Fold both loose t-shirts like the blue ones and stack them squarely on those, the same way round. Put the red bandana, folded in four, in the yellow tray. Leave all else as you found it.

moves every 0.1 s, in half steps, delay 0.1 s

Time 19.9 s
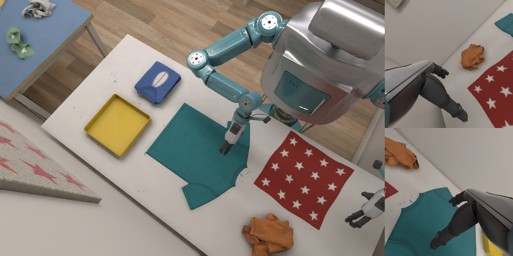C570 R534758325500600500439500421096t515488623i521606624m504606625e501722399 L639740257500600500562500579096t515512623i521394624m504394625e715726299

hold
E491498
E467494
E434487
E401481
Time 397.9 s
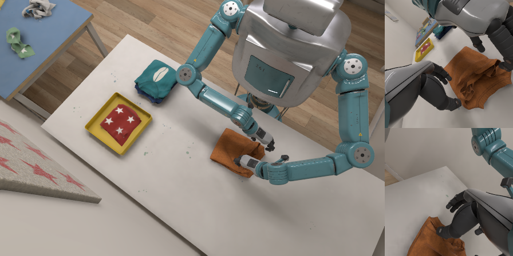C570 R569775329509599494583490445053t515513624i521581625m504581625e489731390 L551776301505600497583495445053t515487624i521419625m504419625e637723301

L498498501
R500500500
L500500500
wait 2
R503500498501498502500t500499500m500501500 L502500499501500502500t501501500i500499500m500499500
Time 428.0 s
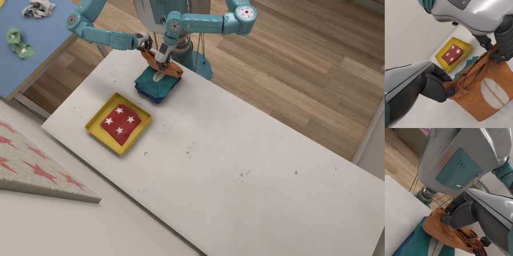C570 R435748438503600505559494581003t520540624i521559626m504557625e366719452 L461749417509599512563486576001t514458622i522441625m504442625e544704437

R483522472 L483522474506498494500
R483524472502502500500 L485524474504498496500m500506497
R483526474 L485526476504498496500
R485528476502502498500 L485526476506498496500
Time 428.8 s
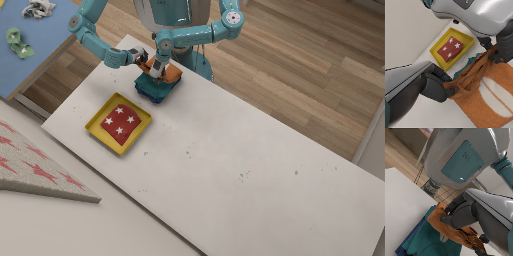C570 R428759427506599508561490579003t520540624i521559626m504557625e368723453 L455759408516596521560473576001t514458622i522441625m504442624e531708436

R488528482502502500500 L490526482506500496500
R490526484502502498500 L492526484506500496500
R492524486502502498500 L492526486504500496500
R494524488 L494524488504500496500
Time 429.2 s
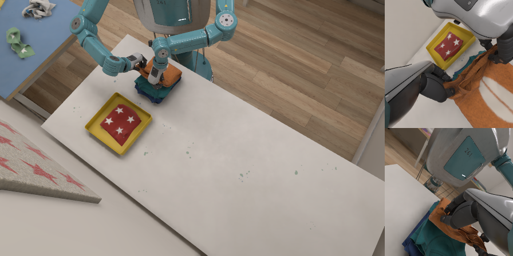C570 R426764423507599509561488578003t520540624i521559626m504557625e369725453 L453765404519595525559468575001t514458622i522441625m504442624e526710436

R494522488 L496522488504500496500
R494518490502502498500 L496520490504500496500
R496516492 L496516492504500498500
R498514494 L496514496502500498500
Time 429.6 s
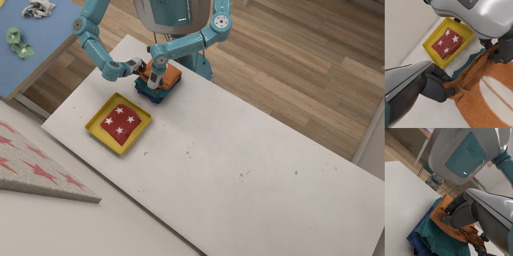C570 R425769421508599511562487577003t520540624i521559626m504557625e370726453 L452770402522593528558464574001t514458622i522441625m504442624e522712436

R498510496 L498510496502500498500
R498508496 L498508496
Lt503483493
hold
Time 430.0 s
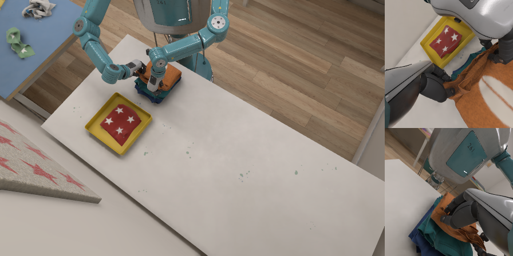C570 R424771420508599511562487577003t520540624i521559626m504557625e371727452 L451772401523593529557463573001t514458622i522441625m504442624e520713437

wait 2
Lm501506498
L502500498
hold
Li499514495
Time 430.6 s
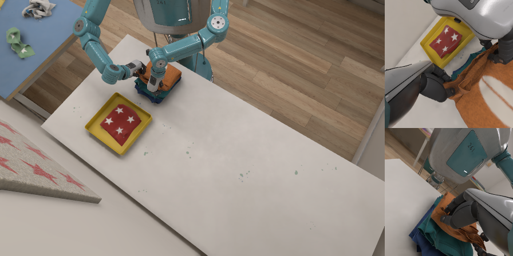C570 R424771420508599511562487577003t520540624i521559626m504557625e371727452 L451772401523593529557463573001t515459622i522442625m504442625e520713437

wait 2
Lt503482493m500507497
hold
R500502500
R500504500502500498500 L498502498
R498506500 L498504498t503481492i498514494
R498506498 L496506496
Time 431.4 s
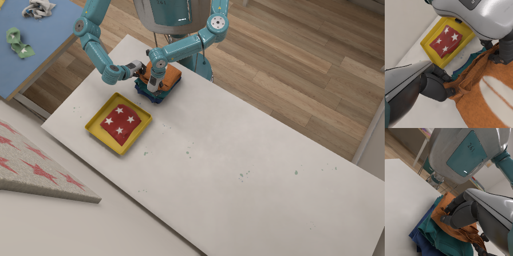C570 R424772420509599511562485577003t520540624i521559626m504557625e371727453 L451772401523593529557463573001t515459623i522442625m504442625e519713437

R498508498502500500500 L496508496
R498508498 L496508496
R498508498502500498500 L496508494
R498506498502500498500 L496506494
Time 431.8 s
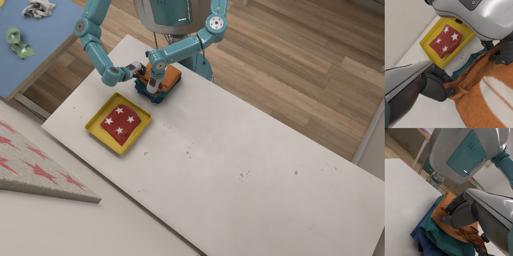C570 R424773420510599513562484577003t520540624i521559626m504557625e372728452 L450774400523593529557463573001t514459623i522442625m504442625e518714437

R498506498t498519492i499485494 L496504496
R498504496t498518493i499486495m500495498 L498504496
R498504496t498517494 L498504494496500502500t503483493i498514495
R498504496t497510497i499491497m500497499 L496502494494500504500t502490496i498509497m500504498
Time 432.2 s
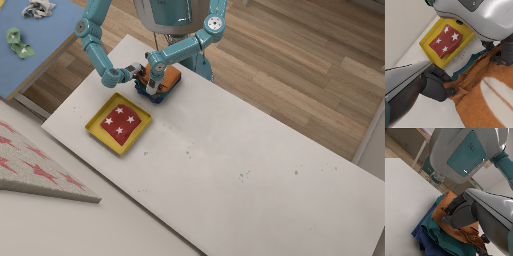C570 R423774419510599513562483577003t519540624i521559626m504557625e373728452 L450774399522593528558464573001t514459623i522442625m504442625e517714437

R498504498498500502500t496499500i500498499m500502500 L496502496494500506500t501503500i499501499m500499500
R496504496t496494500i500502499m500503500 L498502496494500506500t501508501i500498500m500497500
R496504496498500502500t496494500m500503500 L498502496492500504500t501510501i500496500m500495500
R496502496498500502500t497493500i500505500m501505500 L496502496492500504500t500510502i500494501m500495501
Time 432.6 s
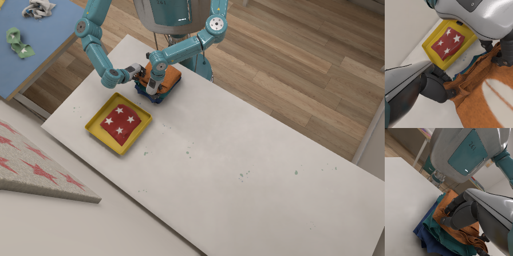C570 R423775418509599512562485577011t516534624i521560625m504560625e373728452 L449775398519595524559470575011t515466624i521440625m504440625e519715437

R496502496496500502500t498494500 L496504494494500506500t500507501m500496501
R496502494t500495500i500505501m500504500 L498504494494500506500i500496500m500496500e510498498
R496504494498500502500i500503500 L498502496494500506500t500502500i500497500
R496502494498500502500t501497500i500504500m500504500 L498500496494500504500t500504500i500496500m500496500
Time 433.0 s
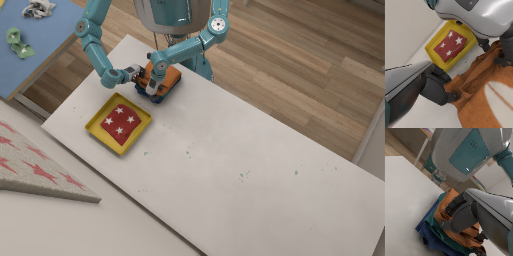C570 R422776417508599510562487577022t515528625i521565626m504565625e373728452 L448776397515597519560476576022t515472625i521435625m504434625e521715437

R496502494496500502500m500503500 L496500496492500504500t500503500
R496502494t500496500i500505500m500505500 L496502494492500506500t500505500i500495500m500495500
R496502494498500502500i500503500m500503500 L498502494494500506500t500503500i500497500m500497500
R496500494498500502500t500495500i500505500m500505500 L498502494494500504500t500505500i500495500m500495500
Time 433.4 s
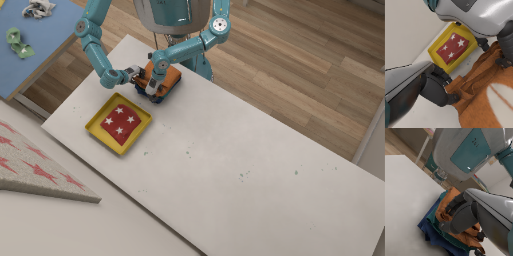C570 R421776416506599508562490577031t515524624i521570625m504570625e373727452 L447776395511598515561482577032t515476625i521430626m504430625e523716437

R496500494498500502500t500497500i500503500m500502500 L496500494494500504500t500503500i500498500m500498500
R494500494496502502500t500496500i500504500m500503500 L494500494494500504500t500505500i500496500m500496500
R496500492496502502500m500502500 L494500494494500504500t500503500
R494498492496504502500m500502500 L494498492494500504500m500497500
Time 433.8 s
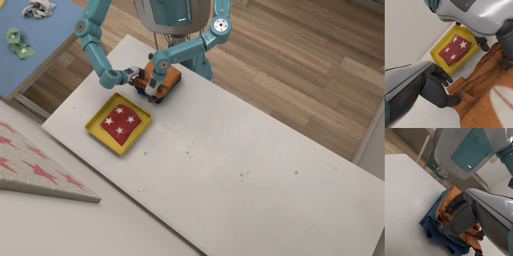C570 R420776414505600506563492577039t515520624i521574626m504574626e373727452 L446776394508599510561487578040t515481625i521425626m504426625e523716437

R494496492498504502500t500498500i500501500 L494498490496500504500t500502500i500499500
R494494492498504502500m500501500 L492496490496500504500t500501500i500499500
R496494492496504504500i500501500e492488498 L492494492496500504500t500501500
R496494496496506504500 L496492496496500504500
